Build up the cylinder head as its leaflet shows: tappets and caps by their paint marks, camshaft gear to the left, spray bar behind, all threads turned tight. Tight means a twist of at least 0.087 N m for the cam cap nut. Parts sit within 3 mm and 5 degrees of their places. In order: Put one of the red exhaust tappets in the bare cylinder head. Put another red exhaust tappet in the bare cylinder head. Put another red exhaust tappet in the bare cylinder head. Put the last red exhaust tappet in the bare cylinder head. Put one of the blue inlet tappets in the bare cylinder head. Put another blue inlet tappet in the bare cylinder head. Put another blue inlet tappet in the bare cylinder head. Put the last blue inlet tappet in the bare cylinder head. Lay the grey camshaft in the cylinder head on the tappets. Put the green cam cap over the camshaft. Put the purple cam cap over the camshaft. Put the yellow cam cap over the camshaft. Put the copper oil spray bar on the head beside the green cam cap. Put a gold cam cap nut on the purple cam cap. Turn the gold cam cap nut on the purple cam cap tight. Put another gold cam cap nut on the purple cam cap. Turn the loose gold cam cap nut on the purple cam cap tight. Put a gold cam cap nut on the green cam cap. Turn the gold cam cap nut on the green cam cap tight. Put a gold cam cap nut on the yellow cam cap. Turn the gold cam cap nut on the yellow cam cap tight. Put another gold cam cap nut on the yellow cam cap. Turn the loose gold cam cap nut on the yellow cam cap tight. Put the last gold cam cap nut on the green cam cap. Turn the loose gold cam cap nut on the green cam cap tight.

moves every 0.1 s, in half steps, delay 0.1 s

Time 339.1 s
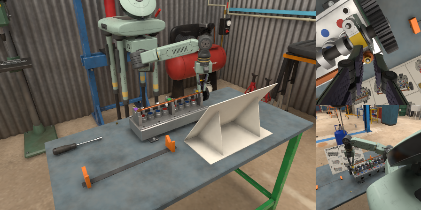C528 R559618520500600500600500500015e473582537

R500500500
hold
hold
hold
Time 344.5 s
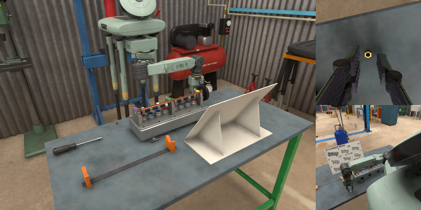C528 R558655567500600500595500531024e475596533

R498520502
R498520502500502500500
hold
R500504500
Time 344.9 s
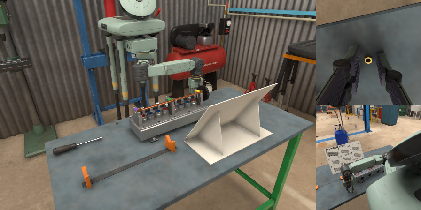C528 R558659568500600500595500530024e475598533

hold
R500500500500500500483
hold
hold
hold
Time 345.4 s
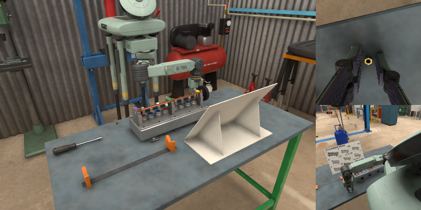C528 R558660568500600500595500530016e475598533

hold
hold
R500500500500500500497
hold
hold
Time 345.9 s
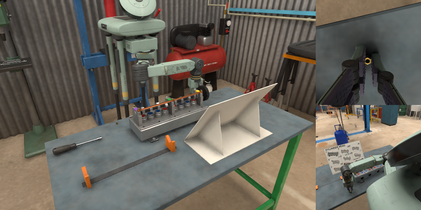C528 R558660568500600500595500530007e475598533

hold
hold
hold
R500488500
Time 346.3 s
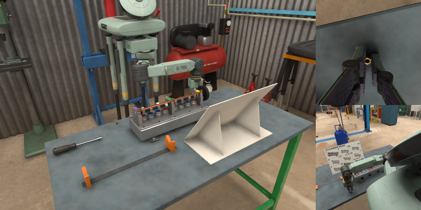C528 R558660568500600500595500530006e475598533

R500474500
R500454500
R500442500
R500434500
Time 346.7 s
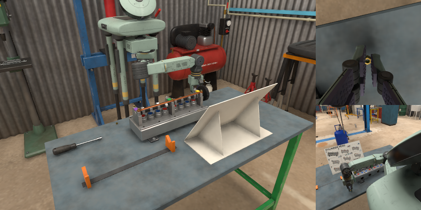C528 R558653568500600500595500530006e475595533

R500432500500496500500
R500432498500478500500e503482506
R499428494500458500500e507492503
R500426488500442500500
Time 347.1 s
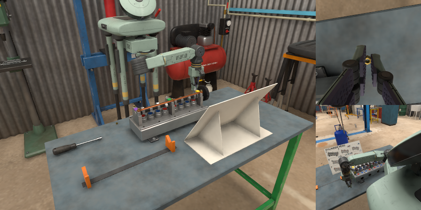C528 R558638568500600500592500540006e475589535

R496426480500436502500e500474508
R494430471500432502500e492464512
R493436461500432500500
R491444451500432500500e487484507
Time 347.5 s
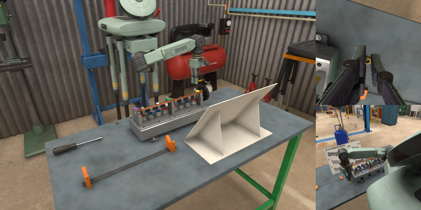C528 R557623563500600500565500576006e474585536

R489452443500432500500e485484507
R487460433498434500500e481478510
R486464423498434500500e481484508
R484472415500434500500e481484508
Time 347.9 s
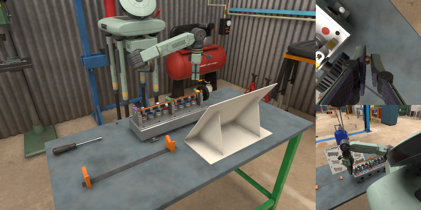C528 R555613550500600500522500597006e471582538

R486480415500434500500e483486507
R487496431498434500500e490502500
R490508447498434500500e490500502
R494522469498444500500e490504500
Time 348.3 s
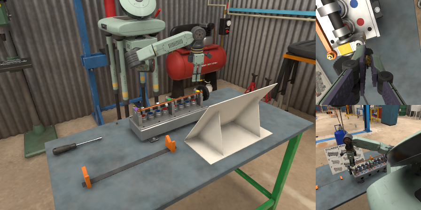C528 R552610535500600500475500597006e468580539

R497528484498454500500e493514495
R499532496500474500500
R500528498500490500500
R500516500
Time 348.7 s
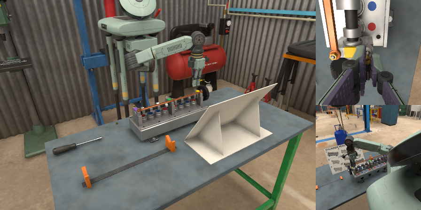C528 R551616531500600500450500587006e466583538

hold
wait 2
R500502500
R500504502
R502504502
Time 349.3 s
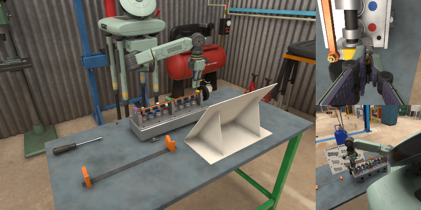C528 R551618531500600500450500587006e466584537

R502506502
R500506500
R498508500
R500508500
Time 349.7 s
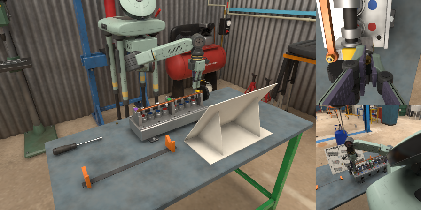C528 R552619532500600500450500587006e466584537

R500508500
hold
hold
R500502500500526500500
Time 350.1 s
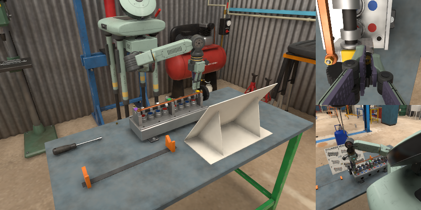C528 R551620532500600500450500587006e465585537

R502502500500554500500
R502504500500580500500
R502504500500596498500
R502504500500604500500
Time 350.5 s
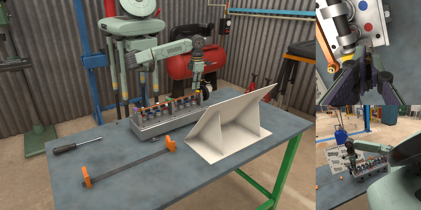C528 R551620532500600500482500598006e465582538

R502504500500608500500
R502504500500610500500e496482509
R502504500500606498500e496494503
R500504498500608500500e499492504
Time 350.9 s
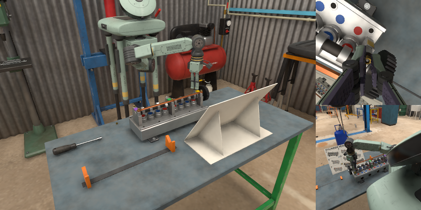C528 R552620532500600500554500584006e464576541

R500504498500608500500e500500500
R500504498500608500500e500502500
R500504498500604500500e502506498
R500504500500606500500e500500500
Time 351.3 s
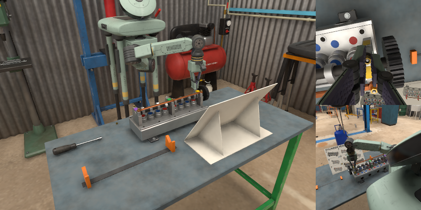C528 R552620531500600500597500523006e464575541

R500504500500606500500e499506496
R500504500500608500500e498496502
R500504500500606500500e500506498
R500504500500590500500e500504498
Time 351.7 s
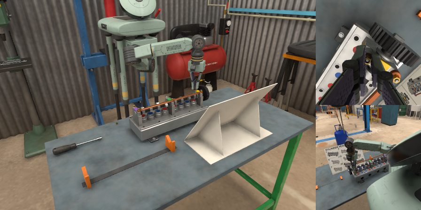C528 R552620531500600500586500449006e464575541

R500504500500570500500
R500504500500540500500
hold
hold
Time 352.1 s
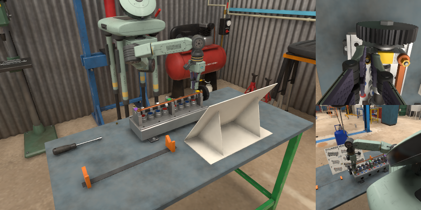C528 R552620531500600500551500414006e464574542

hold
R500500500500500500500
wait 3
R500500500500500500508
hold
hold
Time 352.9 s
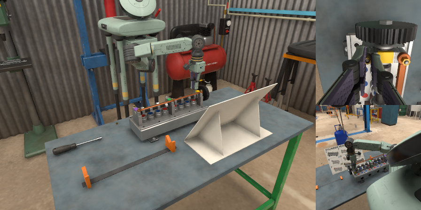C528 R552620531500600500549500413007e463574542

hold
R500502500500490500500
R500502502500466500500
R498502502500440500500
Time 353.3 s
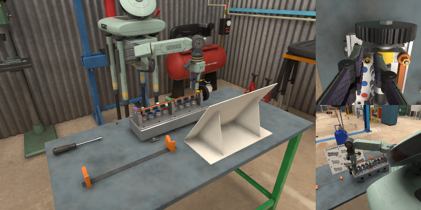C528 R552620531500600500551500414014e463574542

R498502502500414500500
R500502500500400502500
R502500500500394502500
R500500500500394500500e509538484
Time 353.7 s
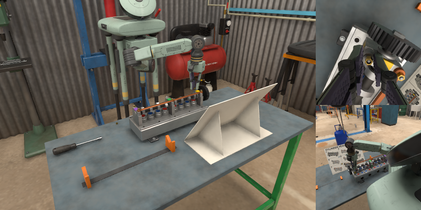C528 R552620531500600500589500455014e464580539

R500500500500394500500e504522491
R500500500500394500500e502506498
R500500500500394500500e502500500
R500500500500394500500e498496502
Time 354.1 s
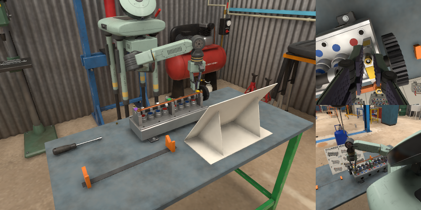C528 R552620531500600500596500529014e465584537

R500500500500394500500
R500500500500394500500e500500500
R500500500500396500500e500496500
R498500500500394500500e500500500
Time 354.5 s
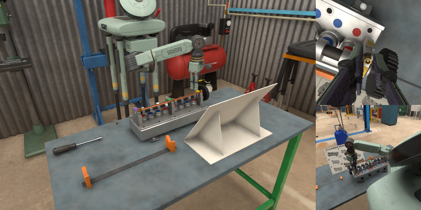C528 R552620531500600500549500587014e465585537

R498500500500394500500e498496502
R500502500500398500500
R500498500500416500500
R500500502500438500500e500500500
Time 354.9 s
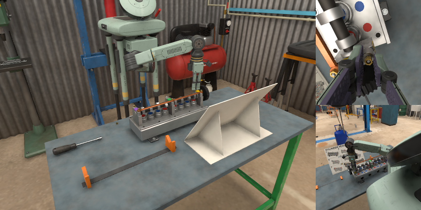C528 R551620531500600500476500597014e465584537

R500500500500470500500
hold
R500500500500500500500
hold
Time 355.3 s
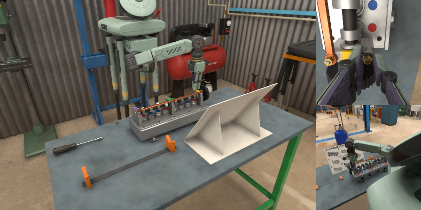C528 R551620532500600500450500587014e465584537

R500500500500500500492
hold
hold
hold
hold
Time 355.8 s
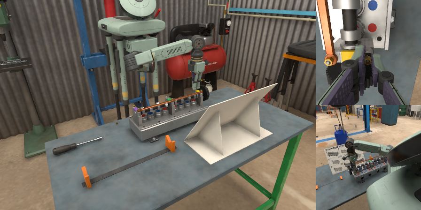C528 R551620532500600500450500587008e465584537

R500500500
R500500500500510500500
R500498500500534500500
R500498500500560500500
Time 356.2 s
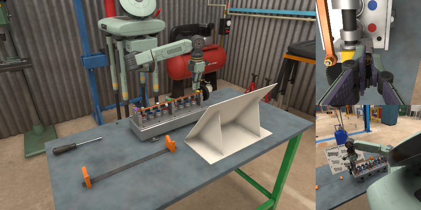C528 R551620532500600500452500588007e465584537

R500498500498584500500
R500498500498600500500
R500498500500606500500
R500498500500606500500e498480509
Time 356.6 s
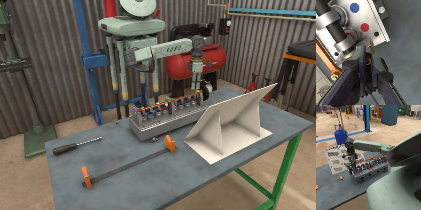C528 R552620532500600500505500600007e464579540

R500498498500606500500e500494502
R500498498500606500500e499490504
R500498498498606500500e500496502
R500498498498606500500e500498502
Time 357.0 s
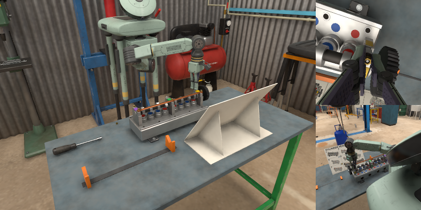C528 R552620532500600500573500568007e464576541

R500498498500604500500e502504498
R500498498500608500500
R500498498500608500500e500500500
R498498498498604500500e500500500
